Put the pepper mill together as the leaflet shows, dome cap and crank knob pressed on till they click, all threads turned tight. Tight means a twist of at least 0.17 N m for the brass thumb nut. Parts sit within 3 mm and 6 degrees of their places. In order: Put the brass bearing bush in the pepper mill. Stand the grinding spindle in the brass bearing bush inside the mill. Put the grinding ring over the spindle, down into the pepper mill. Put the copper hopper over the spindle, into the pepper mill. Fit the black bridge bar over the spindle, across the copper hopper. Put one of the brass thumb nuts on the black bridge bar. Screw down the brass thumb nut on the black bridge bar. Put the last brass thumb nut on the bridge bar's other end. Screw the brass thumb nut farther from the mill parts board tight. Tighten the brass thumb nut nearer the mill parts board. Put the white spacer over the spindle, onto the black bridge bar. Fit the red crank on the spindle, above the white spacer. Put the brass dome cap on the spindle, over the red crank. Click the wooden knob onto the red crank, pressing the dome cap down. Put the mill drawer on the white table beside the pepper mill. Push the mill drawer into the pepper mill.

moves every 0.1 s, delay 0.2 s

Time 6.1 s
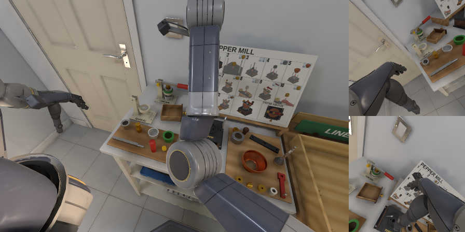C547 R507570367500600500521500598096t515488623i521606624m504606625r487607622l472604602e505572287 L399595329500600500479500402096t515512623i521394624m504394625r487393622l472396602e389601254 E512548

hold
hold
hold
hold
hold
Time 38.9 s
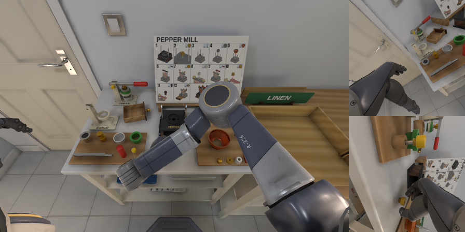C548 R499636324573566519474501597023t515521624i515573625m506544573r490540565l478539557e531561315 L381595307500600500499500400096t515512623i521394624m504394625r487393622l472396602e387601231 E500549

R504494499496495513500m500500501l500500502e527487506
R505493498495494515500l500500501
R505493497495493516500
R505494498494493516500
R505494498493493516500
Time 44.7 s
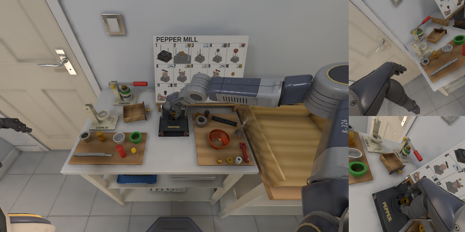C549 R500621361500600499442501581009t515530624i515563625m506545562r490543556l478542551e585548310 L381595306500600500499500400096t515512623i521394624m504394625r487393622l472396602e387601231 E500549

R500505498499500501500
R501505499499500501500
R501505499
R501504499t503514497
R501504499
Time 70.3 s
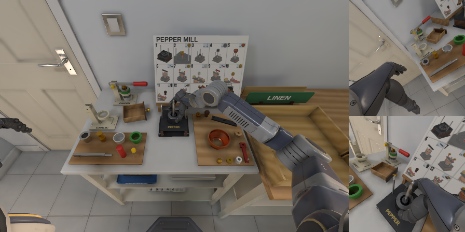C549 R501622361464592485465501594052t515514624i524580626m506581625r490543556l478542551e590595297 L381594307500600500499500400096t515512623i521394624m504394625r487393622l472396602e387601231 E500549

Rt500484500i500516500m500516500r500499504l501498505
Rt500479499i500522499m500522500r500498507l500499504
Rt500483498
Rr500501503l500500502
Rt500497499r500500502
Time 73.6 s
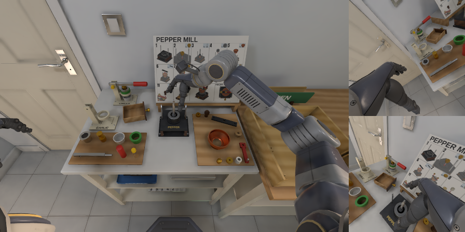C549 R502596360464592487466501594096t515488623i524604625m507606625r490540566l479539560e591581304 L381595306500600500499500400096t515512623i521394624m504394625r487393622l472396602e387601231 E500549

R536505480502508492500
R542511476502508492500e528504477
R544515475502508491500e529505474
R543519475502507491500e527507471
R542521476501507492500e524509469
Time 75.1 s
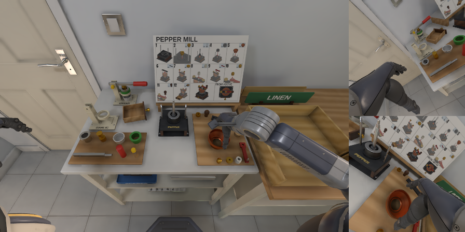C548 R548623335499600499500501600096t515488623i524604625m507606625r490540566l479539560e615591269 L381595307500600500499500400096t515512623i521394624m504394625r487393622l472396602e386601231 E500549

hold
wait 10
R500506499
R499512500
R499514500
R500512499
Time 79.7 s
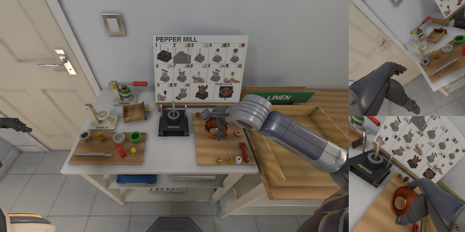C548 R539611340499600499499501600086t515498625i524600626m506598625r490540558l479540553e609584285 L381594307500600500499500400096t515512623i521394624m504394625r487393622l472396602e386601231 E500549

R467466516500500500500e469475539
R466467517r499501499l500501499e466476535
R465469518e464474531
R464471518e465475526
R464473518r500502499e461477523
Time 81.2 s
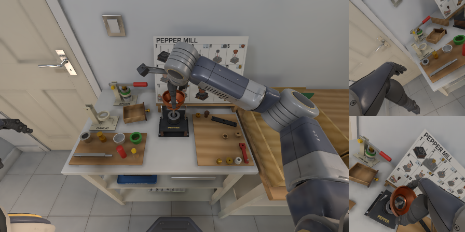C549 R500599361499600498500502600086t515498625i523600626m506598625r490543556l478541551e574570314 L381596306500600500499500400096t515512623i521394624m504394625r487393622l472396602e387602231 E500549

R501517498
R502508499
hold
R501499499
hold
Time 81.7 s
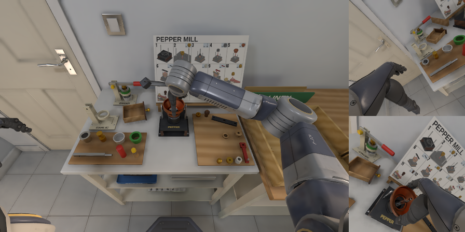C549 R500607361499600499500501600086t515498625i523600626m506598625r490543556l478541551e575573313 L381595306500600500499500400096t515512623i521394624m504394625r487393622l472396602e387601231 E500549

hold
R501501498
R501504497
R501505497
R501505498
R501504498
R501504499501500499500
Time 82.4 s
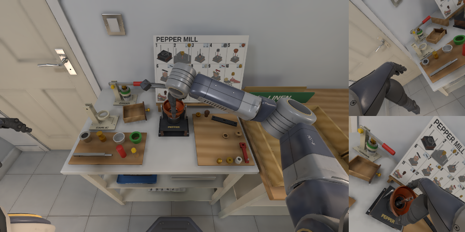C549 R500608360499600498500502600086t515498625i523600626m506598625r490543556l478541551e575575313 L381595306500600500499500400096t515512623i521394624m504394625r487393622l472396602e387601231 E500549

R501505499
R501505499500500500500
R501504499
hold
hold
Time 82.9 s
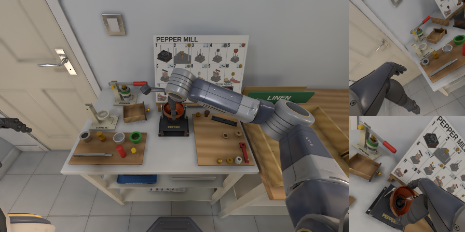C549 R500612360500600499500501600086t515498625i523600626m506598625r490543556l478541551e575576312 L381595306500600500499500400096t515512623i521394624m504394625r487393622l472396602e387601231 E500549

Rt500514501i500495501
R501500499t500507501i500498501m500496501
Rt500499500i500501500m500501500
Rt500498500i500501500m500502500
Rt500498500i500501500m500503500
Rt500498500i500503499m500504500
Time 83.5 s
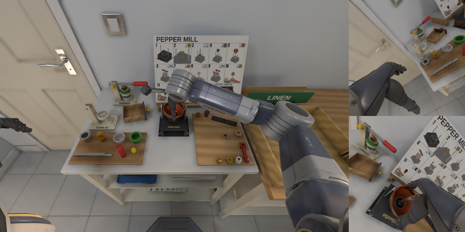C548 R500612360500600499500501600090t514495624i524601626m506600625r490543556l478541551e575576312 L381595307500600500499500400096t515512623i521394624m504394625r487393622l472396602e387601231 E500549

Rt501493499i500503499m500506500r500498502l500499501
Rt501493499i500504499r500497504l501497503
Rr500498506l501498505
Rt500499500
Rl500500502
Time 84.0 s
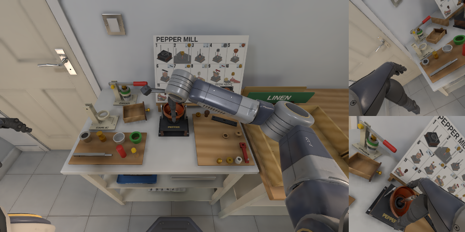C549 R500612360500600499500501600096t515487623i524605624m506606626r490540560l479539554e575576312 L381595307500600500499500400096t515512623i521394624m504394625r487393622l472396602e387601231 E500549

R501492499r500500502l500500502
R501482499r500500502
R501474499r500500502l501500502e498485504
R501469499r500500502e499481504
R501469499r500500502l500500502
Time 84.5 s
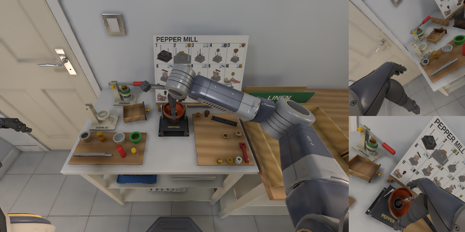C549 R500606360500600499500501600096t515488623i524606624m506606626r490540564l479539558e575573313 L381595306500600500499500400096t515512623i521394624m504394625r487393622l472396602e387601231 E500549

R503473499500501500500l500500501
R511476499500503500500
R522476500500505500500
R535476501500507500500
R545476502500507500500e526489491
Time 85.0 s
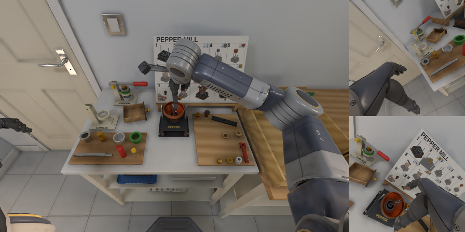C549 R505591360500600499504501600096t515488623i524606624m506606626r490540566l479539560e576566314 L381595306500600500499500400096t515512623i521394624m504394625r487393622l472396602e387601231 E500549

R550480502500507500500e532491487
R552486502500508500500e531496485
R552494502500508500500e530502483
R553502502500507500500e531507480
R551511502500507500500e531513477
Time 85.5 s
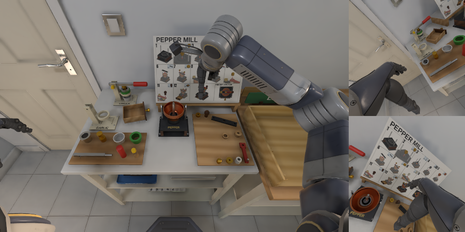C548 R531583362499600499518501598096t515488623i524606624m506606626r490540566l479539560e593563306 L381595307500600500499500400096t515512623i521394624m504394625r487393622l472396602e387601231 E500549

R547521502500507500500e526518477
R541531502500506500500e523522476
R535540501500505500500e517527477
R527545501501505500500e513528478
R520548500501504499500e508526481
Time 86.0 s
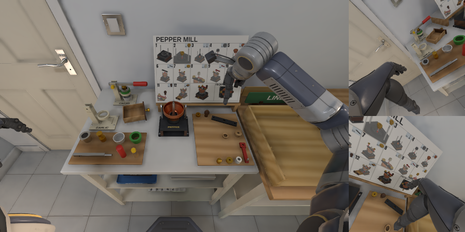C548 R555596363499600499530501595096t515488623i524606624m506606626r490540566l479539560e606574293 L381595307500600500499500400096t515512623i521394624m504394625r487393622l472396602e386601231 E500549

R515550500500503499500e505527482
R511551500500503500500e502527483
R508550499e499526485
R505548499500502500500e497524487
R502539499e496519491
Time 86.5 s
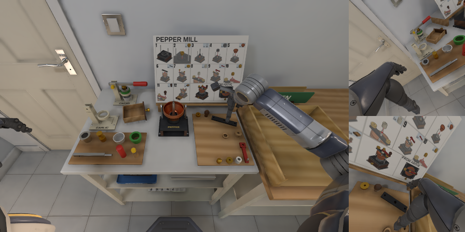C548 R563624363499600499535501594096t515488623i524606624m506606626r490540566l479539560e609588283 L381594307500600500499500400096t515512623i521394624m504394625r487393622l472396602e386601231 E500549

R501527499e496512494
R500515499
hold
hold
R501499499
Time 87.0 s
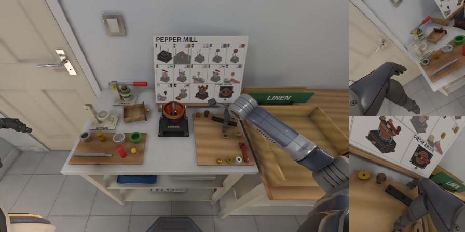C548 R564637363499600499536501593096t515488623i524606624m506606626r490540566l479539560e607595280 L381595307500600500499500400096t515512623i521394624m504394625r487393622l472396602e387601231 E500549

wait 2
Ri498500500m499492500
Ri496500500m498465493
Ri493500500m499444471
Ri494499500m501452456
Ri496500500m501476463
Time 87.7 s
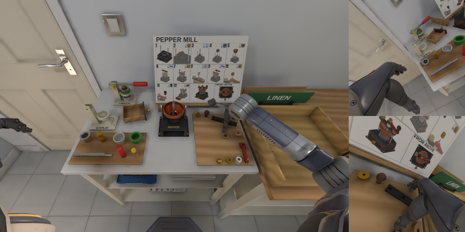C548 R564637363499600499537501593084t515488623i519606624m505568616r490540566l479539560e607595280 L381595307500600500499500400096t515512623i521394624m504394625r487393622l472396602e387601231 E500549

hold
Rm500498493
Rm501500495
Rt500505501i500495501
R501501500t500512501i500488501m500500498
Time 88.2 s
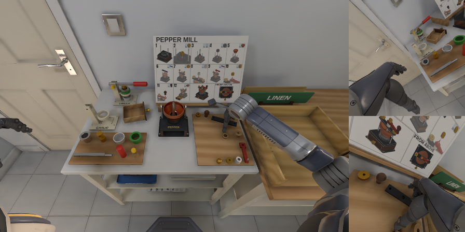C548 R564637363499600499537501593071t515488623i515604624m506543577r490540566l479539560e607595280 L381595307500600500499500400096t515512623i521394624m504394625r487393622l472396602e387601231 E500549

R501502501t500513501i500488500
R501502501t500511498i500492498
R501502501t500511492i500491487
R501502501t500513484i500489483
R501502501t501510485i501490485
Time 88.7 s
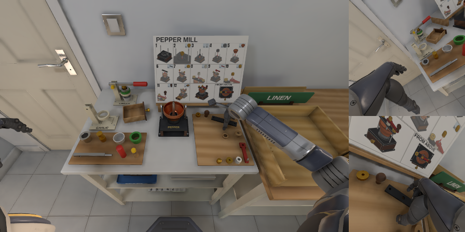C548 R564638364499600499537501593044t515506622i515586622m506543575r490540566l479539560e607595280 L381595307500600500499500400096t515512623i521394624m504394625r487393622l472396602e387601231 E500549

R501502501t501510490i501492493
R501502501t500506499m500500499r500500499l500500499
R501502500t500501499i500497500m501500500r500499500l501500500
R502502500t500503498i500496499m500500499r500499500
R502502500t501513495i502488496m500500497r500500498l500501498
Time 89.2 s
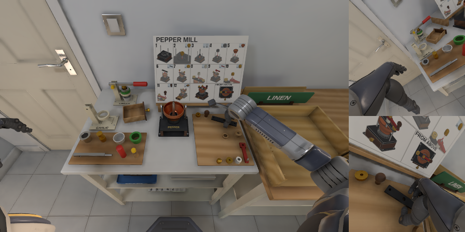C548 R564640365499600499536501593024t516520608i517573607m506543574r490540565l479539559e606595280 L381595307500600500499500400096t515512623i521394624m504394625r487393622l472396602e387601231 E500549

R501502501t500502499i500497499m499500500r500501500l500501500
R501503500t500497501i499505502m500500501l500500501
R501503500t500494502m500500502
R501502500r500500501
R500502499i500501500
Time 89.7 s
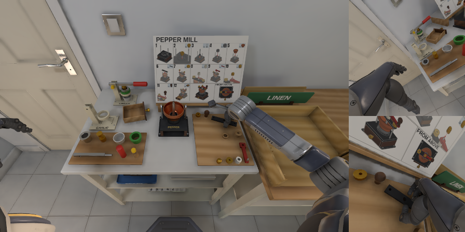C548 R565641366499600499537501593021t516522606i517572607m506543574r490541566l479539560e606596280 L381595307500600500499500400096t515512623i521394624m504394625r487393622l472396602e387601231 E500549

R500503499
R501503499
R501502499
R500502499
hold
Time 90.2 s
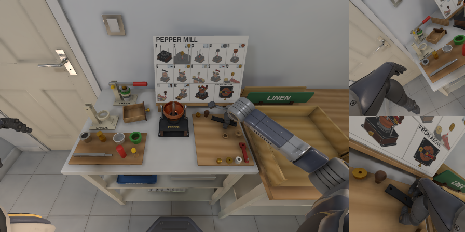C548 R565643366499600499537501593022t517521606i517573608m506543574r490540566l479539560e606597280 L381595307500600500499500400096t515512623i521394624m504394625r487393622l472396602e387601231 E500549

hold
Rt500501500
Rt501509500i501491501
Rt501512500i501489501
Ri501489501
Rt499500500i500498500
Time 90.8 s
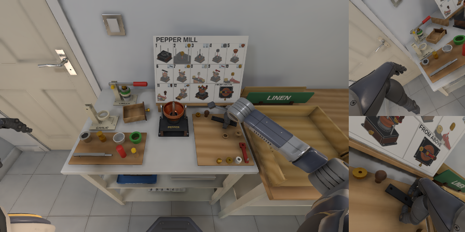C548 R565643366499600500537501593011t517528607i517566608m506543574r490540566l479539560e606597280 L381595307500600500499500400096t515512623i521394624m504394625r487393622l472396602e387601231 E500549

Rt499496498i500498498r500500499l500500499
Rt500499498i501495497m500500497r500500497l500500498
R501501499t501503498i501494497l501500497
Rm500500497r500500497
Rt501506498i501493498m500500497r500500497l501501497
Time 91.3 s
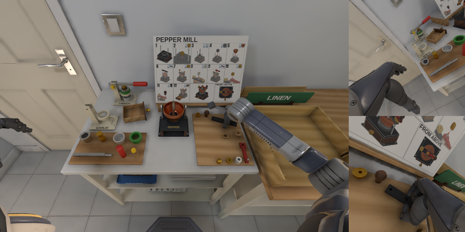C548 R565643366499600499537501593011t517527606i518563607m506543572r490540564l479539558e606597280 L381595307500600500499500400096t515512623i521394624m504394625r487393622l472396602e387601231 E500549

R501501499m500500497r500500497
R501502499m500500497r500500497l500500498
Rm500500497r500500497l500500498
hold
Rm500500497r500501498l500501498
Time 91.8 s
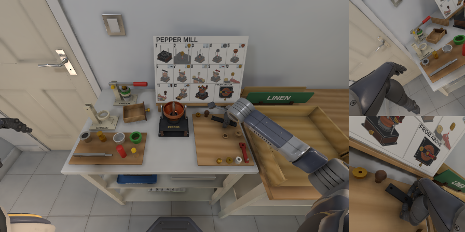C548 R565643366499600500536501593010t518529606i518563607m506543567r490540559l479540554e606597280 L381595307500600500499500400096t515512623i521394624m504394625r487393622l472396602e387601231 E500549

hold
hold
R501497499m500501498r499501498l500501499
R501492499
R500488500
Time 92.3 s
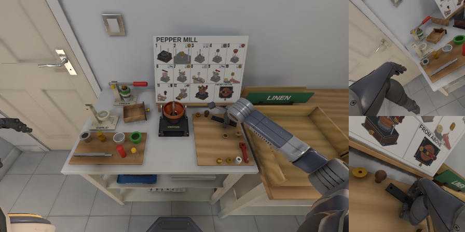C548 R565643366499600499537501593010t519529607i518563608m506544564r490541557l479541552e606597280 L381595307500600500499500400096t515512623i521394624m504394625r487393622l472396602e387601231 E500549

R499486499t499505497m500501500r500502499
R498483499501499500500
R495479499500498500500
R484472498500496500500e500486513
R474466496500494500500e496483519
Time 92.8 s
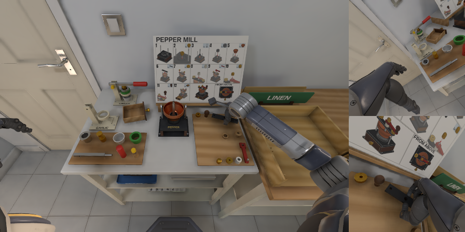C548 R564635366499600500535501594011t518529607i518563608m506545563r490543556l478542551e606594282 L381595307500600500499500400096t515512623i521394624m504394625r487393622l472396602e387601231 E500549

R466462496500494500500e492483523
R461463495500494500500e487482526
R458465495500494500500e484481527
R458466495500494500500e480481528
R457467495500493501500e477482527
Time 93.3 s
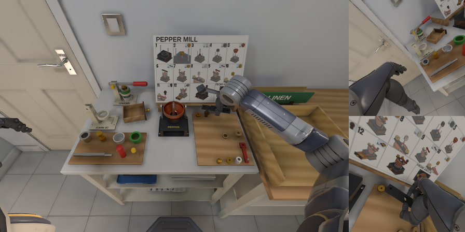C549 R545616364500600500524500597011t518529607i518563608m506545563r490543556l478542551e601584294 L381595307500600500499500400096t515512623i521394624m504394625r487393622l472396602e387601231 E500549

R456469495500493501500e474481526
R455470495500494500500e471481525
R455472495500494500500e467480524
R454475495500493500500e466482521
R455480495500492500500e467485517
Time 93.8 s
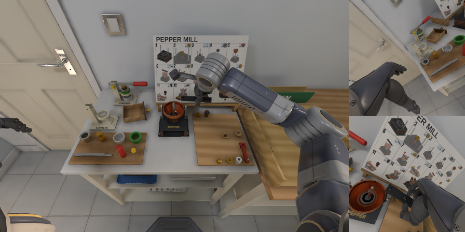C549 R520599362500600500512500599011t518529607i518564608m506545563r490543556l478542551e586574308 L381595306500600500499500400096t515512623i521394624m504394625r487393622l472396602e387601231 E500549

R464489495500493501500e475491511
R474500496500494501500
R487509498500496500500
R497513499
R501509499500499501500
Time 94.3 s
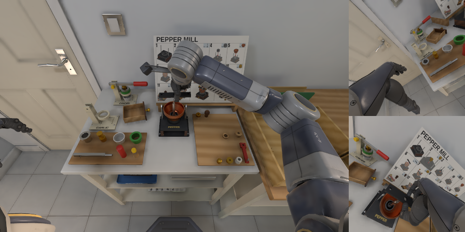C549 R502596361500600499500501600011t518529607i518564608m506545563r490543556l478542551e574570314 L381595306500600500499500400096t515512623i521394624m504394625r487393622l472396602e387601231 E500549

hold
hold
R501499498
hold
R502500499501500502500
